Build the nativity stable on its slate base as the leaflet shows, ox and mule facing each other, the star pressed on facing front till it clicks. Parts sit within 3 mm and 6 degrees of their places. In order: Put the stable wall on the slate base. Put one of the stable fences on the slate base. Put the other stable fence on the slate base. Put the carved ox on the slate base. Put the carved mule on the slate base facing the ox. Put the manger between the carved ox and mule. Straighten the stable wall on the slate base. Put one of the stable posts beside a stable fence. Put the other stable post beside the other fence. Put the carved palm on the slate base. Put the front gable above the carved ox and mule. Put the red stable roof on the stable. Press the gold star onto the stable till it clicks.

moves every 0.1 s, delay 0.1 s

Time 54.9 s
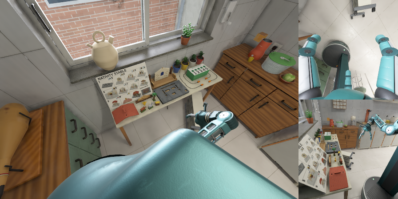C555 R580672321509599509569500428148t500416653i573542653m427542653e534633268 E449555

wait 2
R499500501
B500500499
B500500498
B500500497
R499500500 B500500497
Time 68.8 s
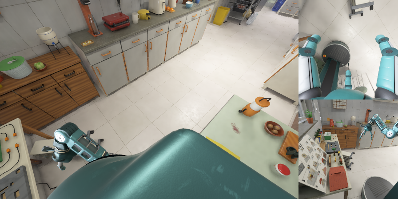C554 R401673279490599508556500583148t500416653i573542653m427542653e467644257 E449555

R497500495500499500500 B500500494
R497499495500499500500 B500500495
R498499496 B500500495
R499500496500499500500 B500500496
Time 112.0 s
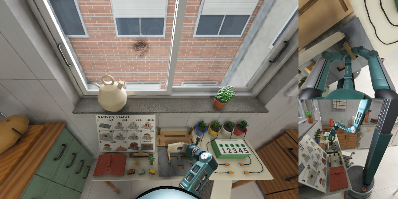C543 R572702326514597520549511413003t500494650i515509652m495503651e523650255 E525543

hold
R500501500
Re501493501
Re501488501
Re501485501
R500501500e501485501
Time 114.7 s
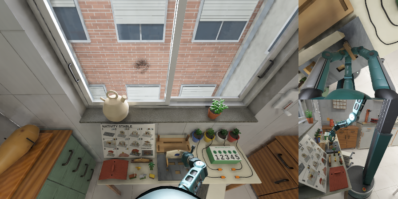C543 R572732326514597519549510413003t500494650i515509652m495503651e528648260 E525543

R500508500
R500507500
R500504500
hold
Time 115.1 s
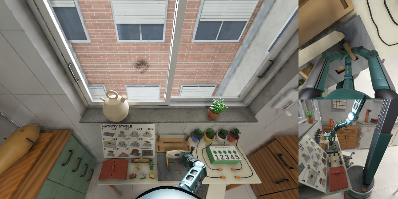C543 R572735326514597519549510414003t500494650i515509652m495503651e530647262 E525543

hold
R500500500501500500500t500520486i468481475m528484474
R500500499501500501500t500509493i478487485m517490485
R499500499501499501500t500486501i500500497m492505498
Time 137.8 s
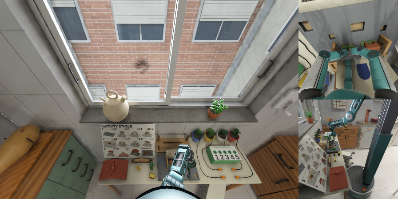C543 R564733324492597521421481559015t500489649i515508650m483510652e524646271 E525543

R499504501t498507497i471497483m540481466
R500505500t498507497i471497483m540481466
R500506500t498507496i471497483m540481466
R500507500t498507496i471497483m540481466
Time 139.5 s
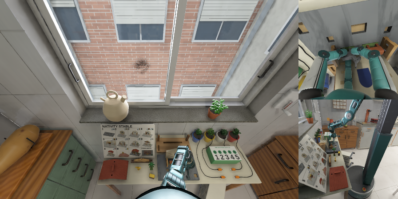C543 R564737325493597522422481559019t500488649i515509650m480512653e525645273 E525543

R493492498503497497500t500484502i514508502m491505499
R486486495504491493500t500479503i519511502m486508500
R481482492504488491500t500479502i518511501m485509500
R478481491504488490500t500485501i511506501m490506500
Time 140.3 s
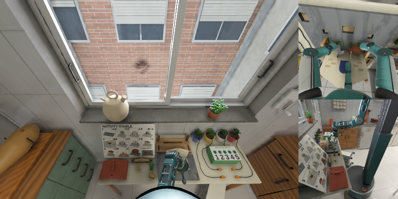C543 R552726320507595530408495538069t500457652i538522652m463521652e510653249 E525543

R469489486500483491500
R468490486498482492500
R467491486497482494500
R466492487497482495500
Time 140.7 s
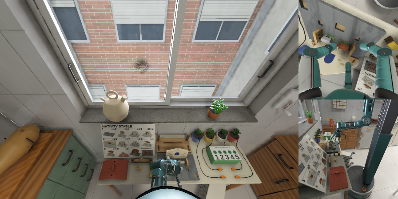C543 R539721314512594532401508514069t500457652i537522652m463521652e506653234 E525543

R466493487496482495500
R467493487495482495500
R468493487493482495500
R469494487492483495500
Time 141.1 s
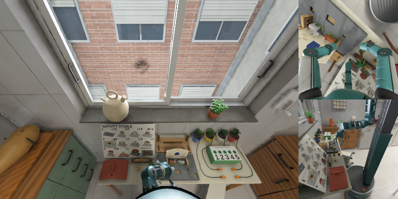C543 R524718308512595530402517487069t500457652i537522652m463521652e509652225 E525543

R470496488491485495500
R472499489489486494500
R473502491488487493500
R475505491487488493500
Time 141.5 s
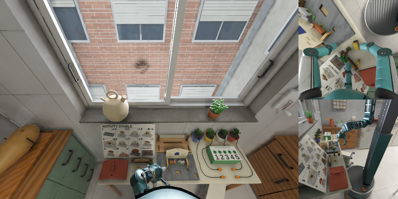C543 R511716302515597520410522463069t500457652i537522652m463521652e514651226 E525543

R478509492488489494500
R482511493489491495500
R487510495491494496500
R491508497494496498500
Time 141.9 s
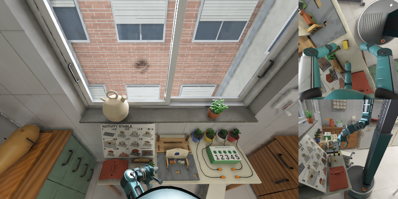C543 R503719298523597507420523445069t500457652i537522652m463521652e513653233 E525543

R495505499497498499500
R498503499
hold
hold
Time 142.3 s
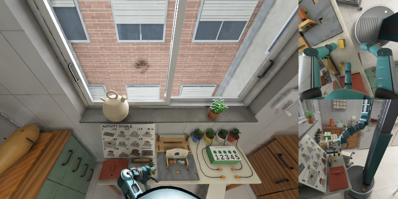C543 R500722297526597502422522441069t500457652i537522652m463521652e511653236 E525543

hold
R502509504t500505500i496498500m504498500
R505518507
R506523510t500505500m504498500
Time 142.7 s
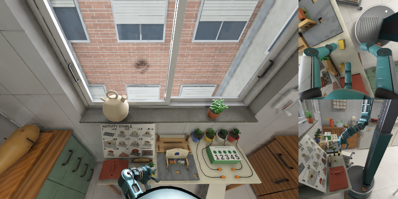C543 R501724298526597502422522441066t500459652i536521652m464521652e511653236 E525543

R506524510t500505500i496498500m504498500
R505523510t500505500i496498500m504498500
R505521509t500505500m504498500
R505520509t500505500i496498500m504498500
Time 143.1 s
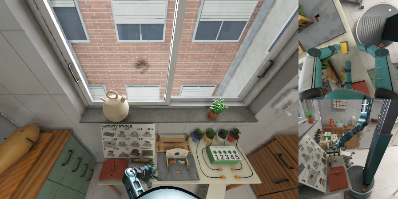C543 R503734302526597502422522441054t500466652i532518652m469518652e507653241 E525543

R506519508t500505500i497498500m504498500
R504515507t500505500i497498500m504498500
R502510504t500505500i497498500m504498500
R501504502t500505500i497498500m504498500
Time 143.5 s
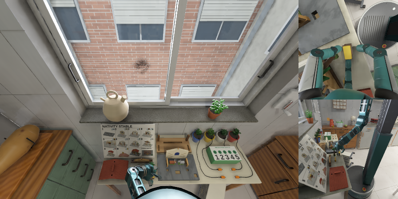C543 R505742306525597502422522441044t500472652i528516652m473515652e504653246 E525543

Rt500505500i497498500m504498500
R500500500t500505500i497498500m504498500
Rt500505500i497498500m504498500
Rt500505500i497498500m504498500
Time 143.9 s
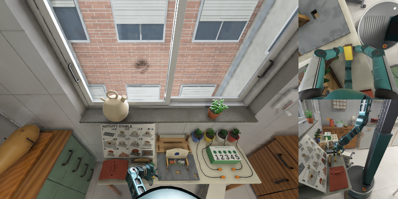C543 R505742306525597502422522441034t500478652i524514652m478513652e504653247 E525543

Rt500505500i497498500m504498500
Rt500505500i497498500m504498500
Rt500505500i497498500m504498500
Rt500499500i501500500m504498500
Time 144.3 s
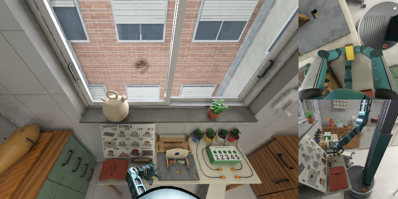C543 R505742306525597502422522441025t500483653i522513652m482510652e504653247 E525543

Rm504498500
Rt500504498i496498498m503498498
Rt500510496i489494496m509495495
Rt500515494i483490493m513492492
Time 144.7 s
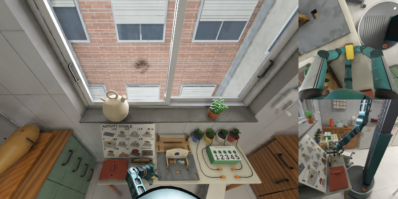C543 R505742306525597502422522441022t500484652i522513652m485509652e504653247 E525543

R500499500i483490492m514492492
R500493500
R500487500i482490491m512494493
R500486500
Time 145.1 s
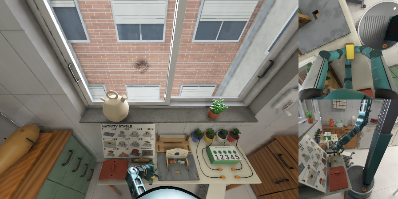C543 R505740306525597502422522441018t500486652i521512652m487507651e504653246 E525543

R500489500
hold
hold
Rm511494494
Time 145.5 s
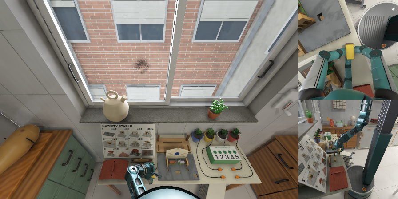C543 R505737306525597502422522441018t500486652i521512652m487507651e505653244 E525543

hold
R502499500501499500500
R510493497504497502500
R521488495508495505500t500512494i482490491m511495494
R533485497511493507500i482490491m511495494
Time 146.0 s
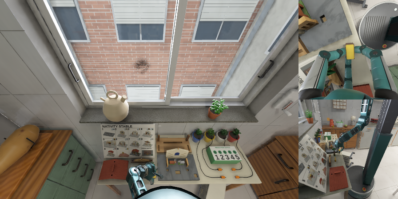C543 R508735305523597507424522439018t500486652i521512652m487507651e507653240 E525543

R542486502512493506500i482490491m511495494
R547490510510494503500i482490491m511495494
R548496517506495500500i482490491m511496494
R547500517500493496500i482490491m511496494
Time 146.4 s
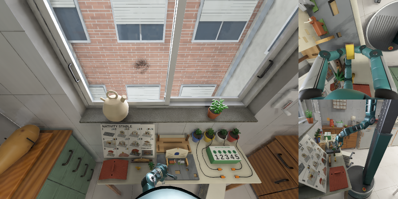C543 R525730309514597522428525436018t500486652i521512652m487507651e509652225 E525543

R546501512495490493500i482490491m511496494
R542503507490490492500i482490491m511496494
R536505504487491493500i482490491m511496494
R528507503487492494500i482491491m511496495
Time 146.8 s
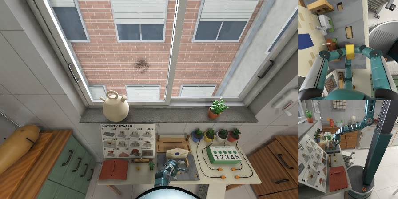C543 R544731312520597515439524425018t500486652i521512652m487507651e504653231 E525543

R521509503488494495500i481491491m511496495
R514508503491496496500i481491491m511497495
R509505503494497497500i481491491m512497494
R505503501496498498500i482491491m512497494
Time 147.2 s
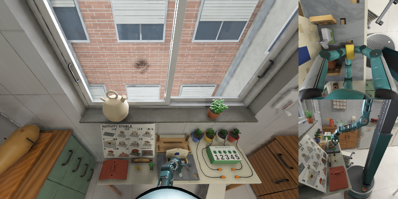C543 R552735313525597501447515417018t500486652i521512652m487507651e507653241 E525543

R503502500i481491491m512497495
Ri481491491m511497495
Ri481491491m511497495
Ri481491491m511497495
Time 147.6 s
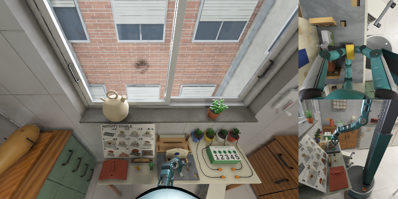C543 R553735313527596499448514416018t500486652i521512652m487507651e508653244 E525543

Ri481491491m512497495
Ri481491491m512498495
R500501500500501502500i481491491m512498495
R499502500500501503500i481491491m511498495
R500504500i481491491m512498495
R500506500499500501500i481491491m512498495
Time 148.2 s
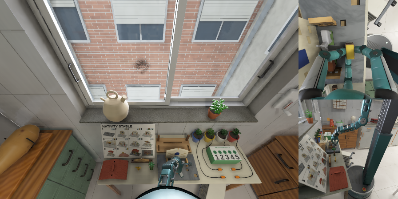C543 R553736313524597499447513416018t500486652i521512652m487507651e508653244 E525543

R500507500i481491491m512498495
R499506500i481491491m512498495
R500507500i481491491m512498494
R501506501i481491491m512499494
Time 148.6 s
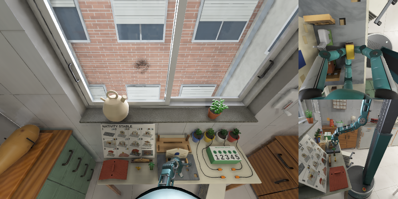C543 R553738313524597498447511416018t500486652i521512652m487507651e509653246 E525543

R500504500i481491491m512499494
Ri481491491m512499495
Ri481491491m512499495
R500501500i481491491m512499495
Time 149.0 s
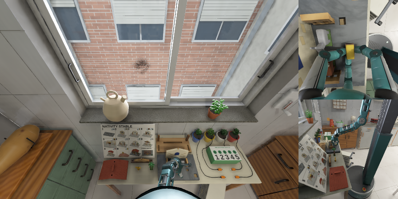C543 R553740314524597498447512416018t500486652i521512652m487507651e509653246 E525543

Rt500509496i486493494m509499497
R500500500501500501500t500503499i495498498m503500499
Rt500499500i501500500m499500500
R500499500502500501500t500499500m499501500
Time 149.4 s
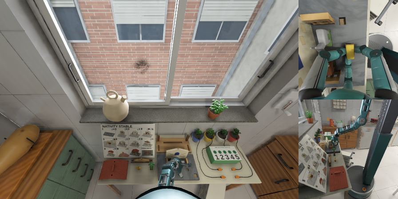C543 R553740314523597499447512416019t500486652i521512652m487507651e509653246 E525543

R500498500502500501500t500498500i501501500m498501500
R500498500502500501500t500498500i501501500m498501500
R500497500502501501500t500493500i505503500m494503500
R500493499505506501500t500486500i510506500m489506501
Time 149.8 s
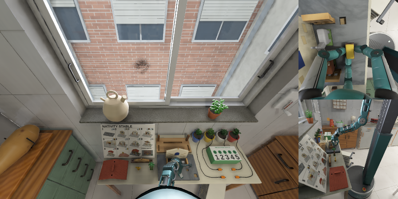C543 R553739313522598501446513417024t500483652i523513652m485508651e508653245 E525543

R499488498508512502500t500484500i511506500m487508501
R498484499510516502500i507504500
R499482501512518502500i501501500m494504500
R500482503512518503500i498499500
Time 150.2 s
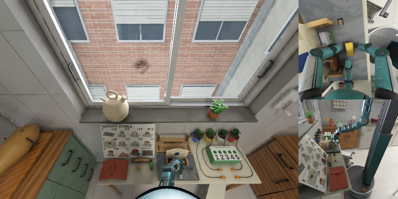C543 R552735313520598508434520427051t500467652i533519652m473515652e507653240 E525543

R500482505511519504500i497498500
R500482508510519504500i497498500
R501482510510520505500
R501483512509520506500
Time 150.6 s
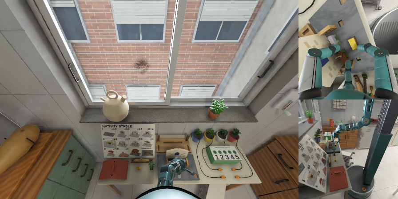C543 R552727316519596520416526452052t500466652i531518652m471517652e506653238 E525543

R502482513507520507500
R502482514505520507500
R502483514504520508500
R502483515503520509500
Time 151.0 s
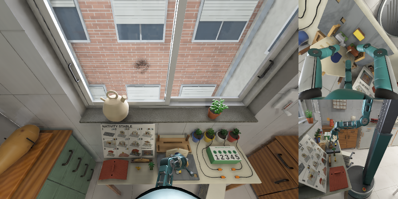C543 R553719321516595525404521482052t500466652i530517652m471517652e507653242 E525543

R503482516501521509500
R503483516499520509500
R503484515498520510500
R503484515497520510500
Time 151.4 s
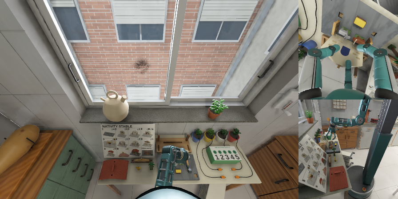C543 R553712328511596524401509513052t500466652i530517652m471517652e511652253 E525543

R503484515496519510500
R503486513496516508500
R502489509497512506500
R501492506497509504500
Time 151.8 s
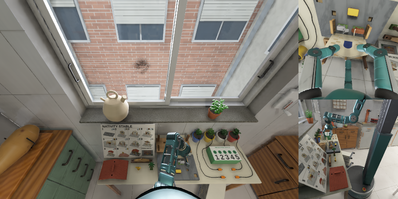C543 R554706333504598517408497539052t500466652i530517652m471517652e516649267 E525543

R501495504498506503500
R501497503499504502500
hold
R500499501
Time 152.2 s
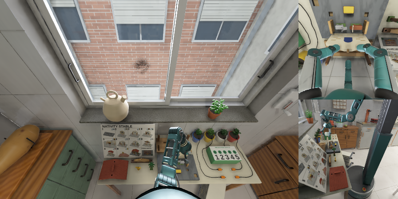C543 R555703335501599514413493548052t500466652i530517652m471517652e518646273 E525543

hold
hold
hold
hold
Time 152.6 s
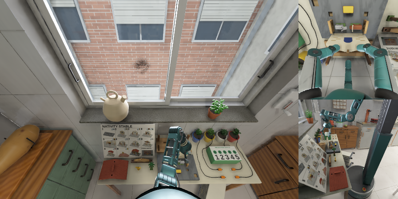C543 R555703335500599514413493549052t500466652i530517652m471517652e518646273 E525543

hold
hold
R500509501t500501500i499500500
R500518502t500507500i494497500m505497500
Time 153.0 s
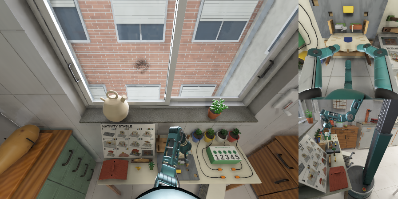C543 R555703335500599514413493549052t500466652i530517652m471517652e518646273 E525543

R500523503t500512500i490494500m510494500
R500522503t500511500i490494500
R500516502t500502499i497498499m502499499
R500510502t500506498i492495497m507496497
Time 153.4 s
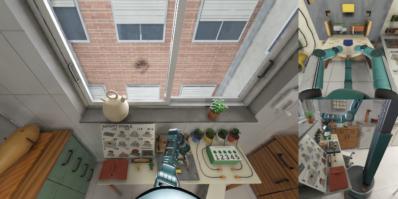C543 R555712336500599514413493549033t500476652i522513653m478513652e518645275 E525543

Rt500502500i498499500m503498500
R500501500t500505499i495497499m505497499
Rt500507497i491495496m509495496
Rt500499501i501500501m499501501
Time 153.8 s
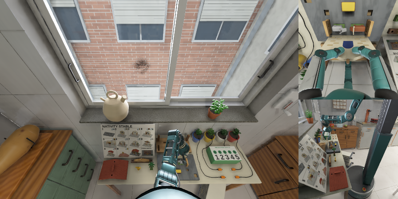C543 R555714337500599514413493548024t500480652i517510651m482510651e518645276 E525543

Rt500502500i497498499m503498499
Rt500505498i493496497m508496497
hold
Rt500504499i495497498m506497498
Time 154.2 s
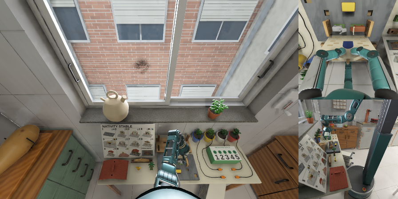C543 R555714337500599514413493548015t500484650i513507650m485509651e518645275 E525543

Rt500500501i499499500m504498499
Rt500498502i501500501m502499500
Rt500497501i501501501
Rt500496501i503502501m499500500
Rt500492501i507504501m496503500
Rt500490501i510506502m493504501
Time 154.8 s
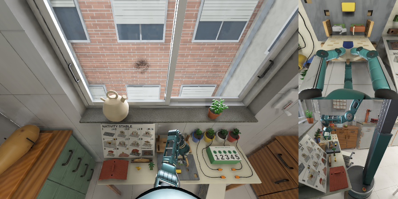C543 R555714337500599514413493548019t500482651i514508651m483510652e518645276 E525543

hold
hold
Rm498501500
hold
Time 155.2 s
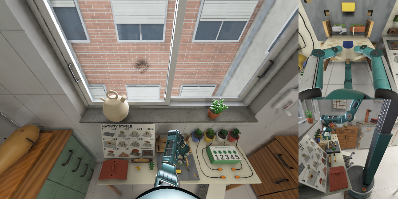C543 R555714337500599514413493549036t500473652i523513653m477513652e518645275 E525543

R500499500
R499492499502498499500
R498486498504495497500
R496481499505492495500
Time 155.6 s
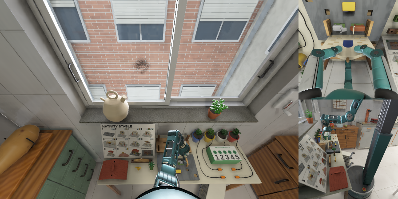C543 R554712337501599516412493547037t500473652i523513653m477513652e518646274 E525543

R494480502506491493500
R492481508507489492500
R490484513508486492500
R487491520507484492500
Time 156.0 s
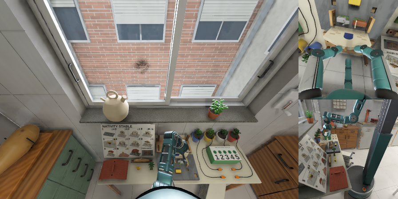C543 R552704339508596526405499533037t500473652i523513653m477514652e514649267 E525543

R484499524506484492500
R481506526504483494500
R479511528503482495500
R478514530501481496500
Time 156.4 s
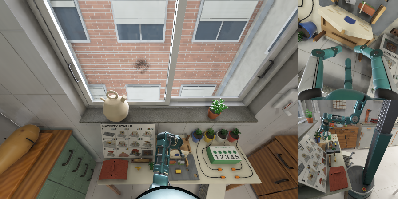C543 R545704349510593535401508508037t500473652i523513653m477514652e511650265 E525543

R477516530500481498500
R477516531498482501500
R478516529497482502500
R479514527496482504500
